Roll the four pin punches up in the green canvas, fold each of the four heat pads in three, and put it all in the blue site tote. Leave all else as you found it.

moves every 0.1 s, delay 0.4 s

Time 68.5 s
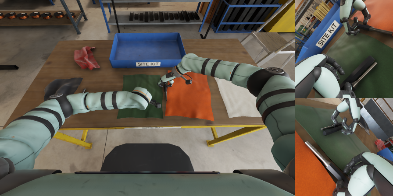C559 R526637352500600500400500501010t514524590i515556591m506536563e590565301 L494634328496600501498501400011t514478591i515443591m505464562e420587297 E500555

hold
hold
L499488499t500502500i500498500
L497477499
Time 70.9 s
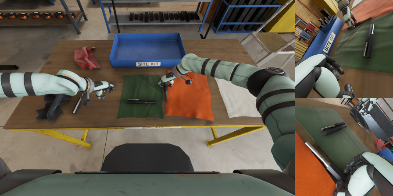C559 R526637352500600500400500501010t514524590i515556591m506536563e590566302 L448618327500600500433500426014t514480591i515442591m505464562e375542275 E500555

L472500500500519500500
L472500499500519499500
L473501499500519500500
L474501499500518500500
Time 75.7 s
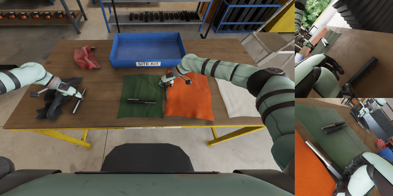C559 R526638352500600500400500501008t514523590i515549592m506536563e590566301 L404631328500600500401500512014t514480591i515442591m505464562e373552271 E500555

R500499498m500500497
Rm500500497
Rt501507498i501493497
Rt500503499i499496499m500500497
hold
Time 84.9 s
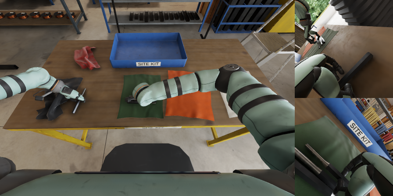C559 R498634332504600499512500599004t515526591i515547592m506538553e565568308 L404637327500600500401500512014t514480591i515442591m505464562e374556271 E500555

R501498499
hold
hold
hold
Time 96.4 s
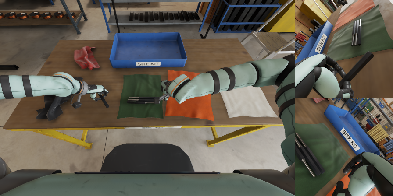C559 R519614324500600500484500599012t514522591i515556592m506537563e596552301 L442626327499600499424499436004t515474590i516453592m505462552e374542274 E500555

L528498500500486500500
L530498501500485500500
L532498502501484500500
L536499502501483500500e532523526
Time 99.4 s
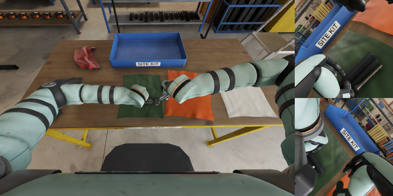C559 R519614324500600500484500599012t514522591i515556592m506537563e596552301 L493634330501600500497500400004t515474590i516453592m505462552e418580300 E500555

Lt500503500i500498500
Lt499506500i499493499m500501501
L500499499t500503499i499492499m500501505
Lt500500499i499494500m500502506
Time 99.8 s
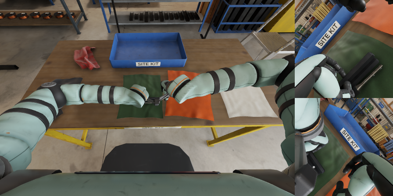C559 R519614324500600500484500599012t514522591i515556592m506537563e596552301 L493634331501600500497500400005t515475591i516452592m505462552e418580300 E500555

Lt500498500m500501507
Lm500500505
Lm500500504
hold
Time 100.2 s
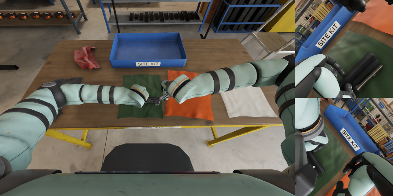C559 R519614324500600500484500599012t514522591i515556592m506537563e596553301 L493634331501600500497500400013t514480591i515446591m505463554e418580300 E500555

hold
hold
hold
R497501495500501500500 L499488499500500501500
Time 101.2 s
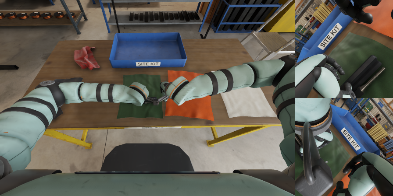C559 R518615322499600500486500599012t514522591i515556592m506537563e594554302 L493629331500600500497500400012t514478591i514443592m505464562e417578301 E500555

R495504491500501503500 L468493477500502498500e464493483
R497503493499501503500 L467495476499502498500
R498502495499501503500 L470497477499501497500
R499500497 L476498481500501498500
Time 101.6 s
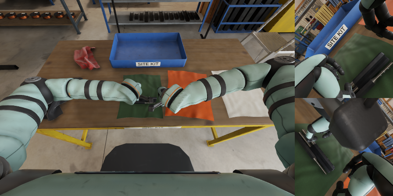C559 R515618317499600500489500599012t514522591i515556592m506537563e590558303 L486622327501600500495500400012t514478591i514443592m505464562e410573300 E500555

R500500498500500501500 L482499486500501499500
R500500499500500501500 L491500492
L498499497
L500499499499500500500
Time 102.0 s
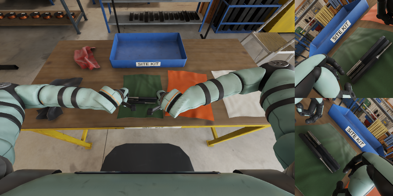C559 R513620314494600499491501600012t514522591i515556592m506537563e590561303 L473620318505600500493500400012t514478591i514443592m505464562e394570291 E500555

hold
hold
hold
Lt500502503i499497504m500500503
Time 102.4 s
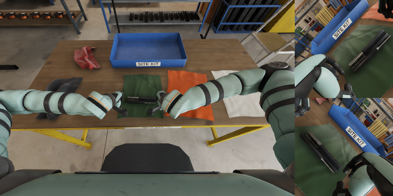C559 R513621314493600499491501600012t514522591i515556592m506537563e590561303 L468621314506600500492501400012t514478591i514443592m505464562e388569287 E500555

Lt500510511i500487512m499497518
Lt501523514i501475513m498480536
Lt501527510i502472507m498454539
Lt500522503i502482501m499455526
Lt498512499i503493499m500465509
Lt498506499i503497500m500482500
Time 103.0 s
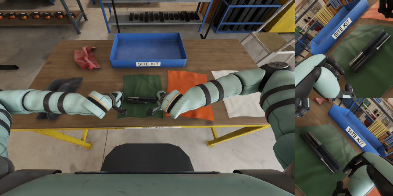C559 R513621314493600499491501600012t514522591i515556592m506537563e590561303 L468621314507600499492500400016t514480594i514439597m505464567e388569287 E500555

Li502498500
hold
Lt500501500
Rt501499503i499503504m499499503
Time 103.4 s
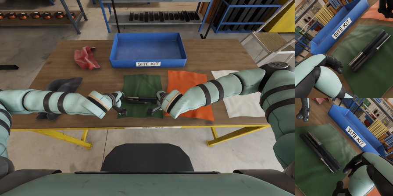C559 R513621314493600499491501600012t514522591i515556592m506537563e590561303 L468621314507600499492500400078t514507604i516413604m503419606e388569287 E500555

Rt501491510i499512511m499503517
Rt500480514i501525513m498521536
Rt501472510i502528508m498542538
Rt499476504i504519502m499549526
Rt498485499m500532509
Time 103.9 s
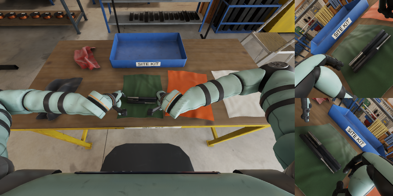C559 R513621314493600499491501600012t514522591i515557593m505537563e590561303 L468621314507600499492500400080t513511603i518411604m503411605e388569287 E500555

Ri502503499m500518500
Rm500508499
Rt500502501i500498501m500498500 Lt500496501i500502501m500503500
R500499498t500508501i500493500m500489500 L501499498t500491501i500508501m500508500
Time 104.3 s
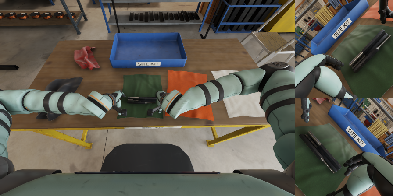C559 R513621314493600499491501600070t515496605i516586605m503571605e590561303 L468621314507600499492500400080t513511603i518411604m503411605e388569287 E500555

R500501497t500511501i500489500m500488500 L501501497t500487501i500512501m500512500
R501503496t500511501i500490500m500488500 L500503496i500512500m500512500
R501503495t500509500i500490499m500488500 L500503496t500492501i500511500m500512500
R500503495t500506499i500489500m500488500 L501503495t500495499i500512500m500512500
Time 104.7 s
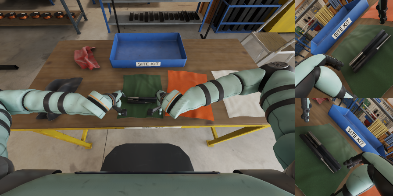C559 R513621314493600499491501600081t513490603i517586605m503588605e590561303 L468621314507600499492500400080t513510603i518411604m503411605e388569287 E500555

R500504495t500503498i500489500m500488500 L501504495t500497498i500512500m500512500
R500504495501500500500t500507499i501488500m500493500 L501504495t500494499i500512500m500512500
R500504495t500511500i500495500m500495500 L501504495t500490500i500505500m500505500
R501504495t500512500i500495500m500496500 L501504495t500489500i500505500m500505500
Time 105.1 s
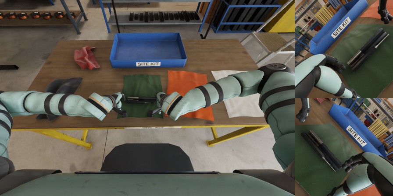C559 R513622313493600499491501600058t513503606i517574605m503573605e590563302 L468622313507600499492500400059t513497606i518425605m503425605e388570286 E500555

R501503495t500501500i500498500m500499500 L501503495t500489500i500503500m500503500
R500503495t500509499i500491499m500495499 L501503495t500495499i500506499m500504499
R500504495t500503500i500499500m500499500 L501504495t499500500i500501500m500501500
R500504495t500505500 L501504495t500499500i500501500
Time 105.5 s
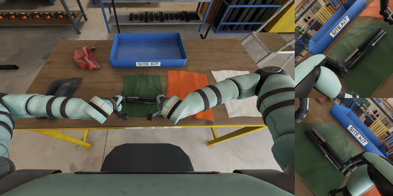C559 R513624311493600500491500600039t513510604i518561605m503562605e590565302 L468625311507600499492500400039t513491605i518438605m503438605e389572285 E500555

R500504495t500506499i500498499m500499500 L501504496t501488497i500507498m500503499
R500503496t500501500i500501500m500501500 L501503496t500499500i500499500m500501500
R501502496i500501500 L501502496t500499500
R501502496 L501501497t499504501m500499501
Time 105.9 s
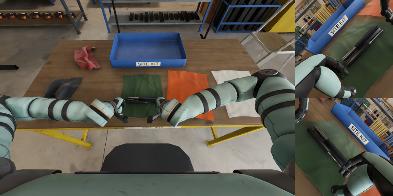C559 R513627309493600500491500600026t513518604i518555605m503558605e590567301 L468627309507600499492500400027t513482604i518443605m503441605e389575285 E500555

L500501497
R500500498 L500500498m500499500
hold
hold
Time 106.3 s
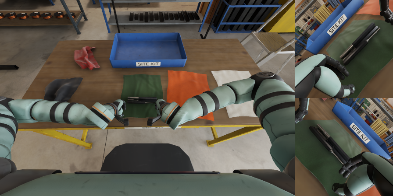C559 R513629308493600500491500600024t513521604i518557605m503558605e589569301 L468629308507600499492500400022t513478604i518443605m503442605e389576284 E500555

hold
hold
R500500500 L501500500
R500502500 L501502500
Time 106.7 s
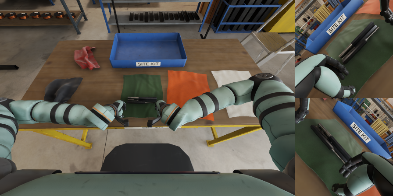C559 R513629307493600499491500600026t513520604i518558605m503559605e589570301 L468629308507600499492500400025t513480604i518441605m503441605e389577283 E500555

R500504500 L501504501
R500505501 L501506501e500499502
R500505501 L500505501e500499501
R500504500 L500504501e500501499
R500503499 L501503500e500501500
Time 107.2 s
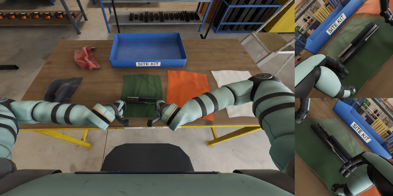C559 R513630308493600499491500600026t513520604i518558605m503559605e589570301 L469630308507600499492500400025t513480604i518441605m503441605e389577283 E500555

R500502499 L501501500
hold
hold
L500499499
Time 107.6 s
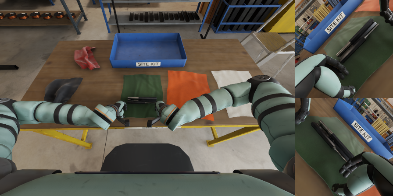C559 R513633308493600500491500600026t513520604i518558605m503559605e589572300 L469633309507600499492500400025t513480604i518441605m503441605e390578283 E500555

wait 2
R500499499 L500499499
R500500499 L500500499
R500501499 L501501499
R500501499 L501501499
R500501499 L500501499
hold
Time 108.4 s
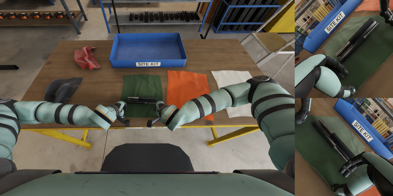C559 R512634308493600500491500600026t513520604i518558605m503559605e589572300 L469634309507600499492500400025t513480604i518441605m503441605e390578284 E500555

Lm500500501
hold
Lt500500501
Rm500499501
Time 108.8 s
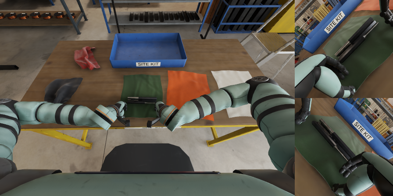C559 R512635309493600500491500600026t513520604i518558605m503559605e589573300 L469634309507600500492500400025t513480604i518441605m503442605e390578284 E500555

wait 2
Lm501499501
Rt500500501
hold
Rm501500501
Rt500503500i500498500m500497500 Lt500496499i500502500m500503500
Rt500507499i500496500m500495500 Lt500493499i500504500m499505500
Rm500494500
Rt500507499i500496500 Li500505500m500505500
Ri500496500m500495500 Lt500497500i500505500m500505500
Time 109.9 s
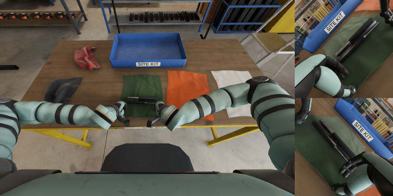C559 R512634309493600500491500600025t513520605i518558605m504558605e589573300 L469634310507600500492500400025t513480605i518441605m504442605e390578284 E500555

Rt500503500i500496500m500499500 L500500498t500497500
R501500498t500503500i500496500 Lt500497500i500505500m500504500
Rt500503500i500495500m500501500 L500501499t500496500i500505500m500505500
R501501499t500504500i500495500 Lt500496500i500505500
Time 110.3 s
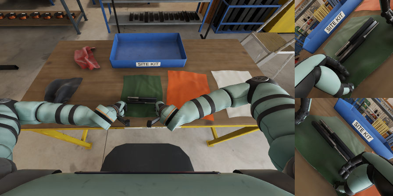C559 R512634309493600500491499600014t513527604i518554605m504554605e589573300 L469634309507600500492500400014t513474604i518446605m503447605e390578284 E500555

Rt500504500i500495500 L500501498500500500500t500496500i500505500m500505500
Rt500504500i500495500 Lt500496500i500505500m500499500
R500501499t500504500i500494500 Lt499495500i500506500
Rt500505500i500493499 Lt499495500i500506499
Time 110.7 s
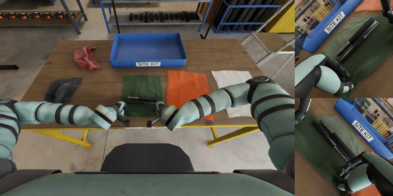C559 R512634309493600500491499600009t513530604i518549605m504554605e589573300 L469634310507600500492500400007t513471604i518452605m504450605e390578284 E500555

Rt500506500i500492498 L500501499t500494500i500507498
Ri500494498 Li500504499m500501500
Rt501514495i498488496m500495499 Lt501485494i498512495m500505498
R501501499t503526488i497481491m500490497 Lt502474488i497519491m500510497
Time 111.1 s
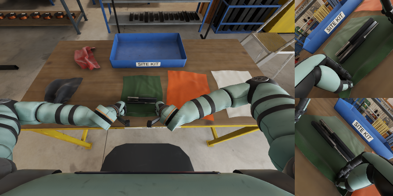C559 R512634309493600500491500600005t513532605i518546606m504554605e589573300 L469634309507600500492501400002t513468605i518455606m504450605e390578284 E500555

Rt505534481i496475487m500488495 L500501499t504467482i496525487m500512495
Rt505533482
R501501501 L500501500
Rm501494497 L500501501
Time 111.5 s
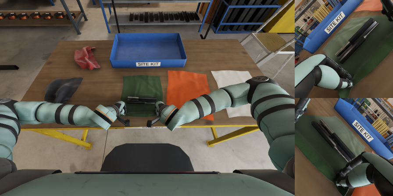C559 R512634309493600500491500600002t512533606i518544606m504552605e589573300 L469634310507600500492500400000t513467605i518456606m503452605e390578284 E500555

R501501502 L499501502
R501501503 L499501502t505469483
R501501503 L499501503500500500500
R501501503 L499501503
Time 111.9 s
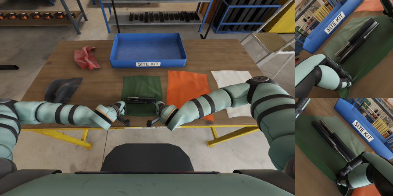C559 R512634309493600499491500600000t511536605i519544606m503547603e589573300 L469634310507600500492500400000t511465605i518460605m502456604e390578284 E500555

R501501502 L499500503
R501501502 L500501502
R501501503 L500501502
L499501502
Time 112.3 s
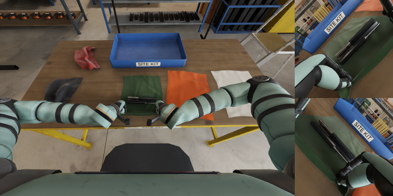C559 R512634310493600499491500600000t511536605i519544606m504548603e589572300 L469634311507600500491500400000t511465605i518460605m502456604e390578284 E500555

R501501501 L499501502
hold
hold
R501502500
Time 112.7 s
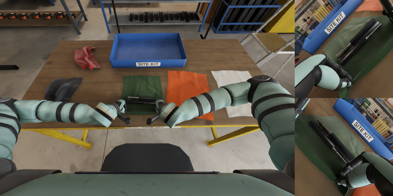C559 R512634311493600499491500600000t511536605i519544606m504548603e589572301 L469634312507600500491500400000t511464605i518460605m502456604e390578285 E500555

hold
hold
R501501500
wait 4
R501498501 L500498500499500500500
R501494501499500500500 L500494501498500500500
R501489502497500500500 L500489502497500501500
R501486503495500499500 L500486502495501501500
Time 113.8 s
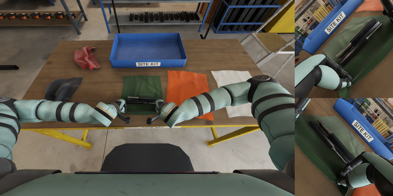C559 R512634311493600499491500600000t511536605i519544606m504548603e589572301 L469634312507600500491500400000t511464605i518460605m502456604e390577285 E500555

R501485504493500499500 L500485504493501501500
R501486506492500499500 L499486506492500501500
R501488507491499499500 L499488508491500501500
R501490509491499499500 L500490509491501501500
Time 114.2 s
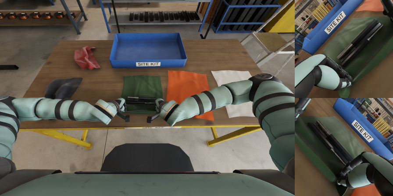C559 R512632312493600497491502600000t511536605i519544606m504548603e589570300 L469632312507600497491497400000t511464605i518460605m502456604e390575285 E500555

R501491510492500499500 L500491509492501501500
R501492511492500499500 L500492510492500500500
R501494511492499499500 L499494512492500500500
R501495511492499499500 L499496512492501501500
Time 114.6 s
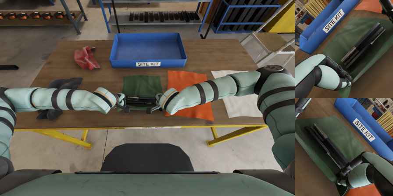C559 R512627314494599485490514599000t511536605i519544606m504548603e590563303 L469627315505599485491485401000t511464605i518460605m502456604e391569289 E500555

R501497511493500499500 L500497511493501501500
R501498511494500500500 L500497510494500500500
R501498508495499500500 L500497508495500500500
R501498505497499500500 L500498506497500501500
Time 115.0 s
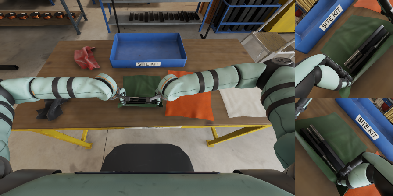C559 R512624319496596473490527596000t511536605i519544606m504548603e589558304 L469624319505596473490473404000t511464604i518460605m502456604e392564292 E500555

R500498502499500500500m500493497 Lm502508496
L500499500500500500500
L500499499
Lt506476486
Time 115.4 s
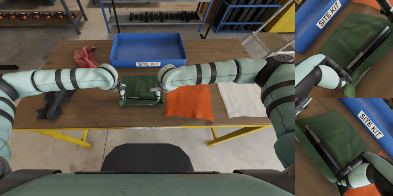C559 R513624323497593463489536593000t510537604i519542605m504548604e589556304 L469623323504593463490464407000t510458602i517464603m502455604e394562295 E500555

hold
Rm500492497
R501499500
R501499502499500500500 L500499502499501500500
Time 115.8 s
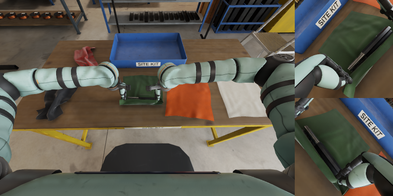C559 R512623324497593462489537592000t510538604i518540605m504549603e588556305 L469623324503593462490463408000t511458602i517465603m503455604e395562295 E500555

R501500504498500500500 L500500505498501500500
R501501507497500500500 L501501507497500500500
R500501509496500500500 L501501508497500500500
R501502509496499499500 L500502509497500500500
R501503509497499499500 L500503509497500501500
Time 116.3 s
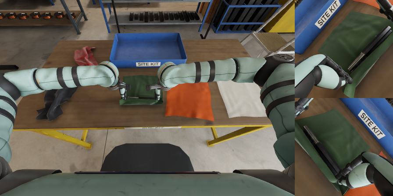C559 R512624325497592461489538592000t509538604i518540605m503549603e588556305 L469623325503592461489462408000t511458602i517465603m503455604e395562296 E500555

R500503509498500500500 L500503508497500501500
R501503508497500500500 L500504508497500500500
R501504508497500500500 L501504508497500500500
R501505507498500500500 L500505507
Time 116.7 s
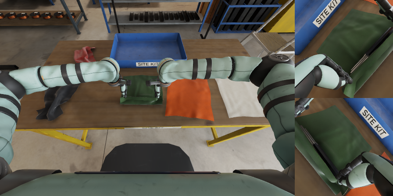C559 R513625328498590456489544589000t509538604i518540605m503549603e586557305 L469625329503590456489457410000t511458602i517465603m503455604e397562297 E500555

R501506506499500500500 L500506506498501500500
R501506506499500500500 L500506506
R501506505499500500500 L500506505499500501500
R500506503 L500506503
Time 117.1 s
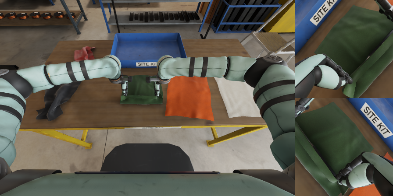C559 R513627333498588452489548587000t509538604i518539605m503549603e584558306 L469627333502588452489452413000t511458602i517465603m503455604e400563299 E500555

R500505501500500499500 L500504502
R501503500 L500502501
R501501500500500500500 L500501499
R501500499
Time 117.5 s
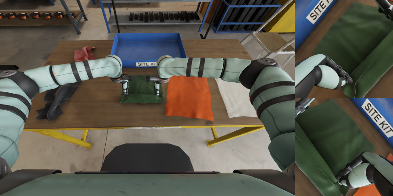C559 R513630335498587450489550586000t509537604i518539605m503548604e582561306 L469630336501586450489450414000t511458602i517465603m503455604e403565300 E500555

hold
hold
R501499499501500500500t507529484i496481489 L500499500501500500500i497515491
R501499499502500500500t506520490i498489494m500496499 L500498500502499499500t504486492i499507496m500503498
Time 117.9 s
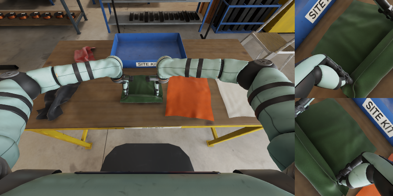C559 R512632336498586450489550586000t509537604i518539605m503548604e581562306 L469631336501586450489450414000t511458602i517465603m503455604e404566300 E500555

R501498499504499500500t504500498i499504500m500503501 L500498500504499499500t503505499i501490502m500495500
R501498500505500500500t503486500i500515501m500508501 L500498500505500500500t502517502i501482503m500489501
R501498501505500501500t504484500i500516501m500508501 L500497500505500500500t503521502i501479502m501488501
R501497500505500501500t505483501i500517500 L501497500505499500500t503520503m500491501
R501497500505500500500t502492501i500508500 L501497500504499500500t501510501m500497500
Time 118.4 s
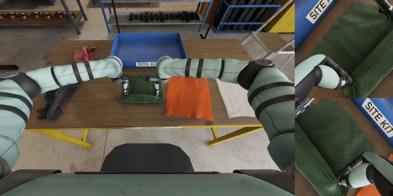C559 R512632336498587451489549587000t509537604i518540605m503549604e581562306 L469631337502587451489451413000t511458602i517465603m503455604e403566299 E500555

R500497500504500500500t500498501i500502500 L500497500503500499500
R500497500503500501500 L500498500503500499500
L500498500
R500498499501500500500 L500498499501500500500
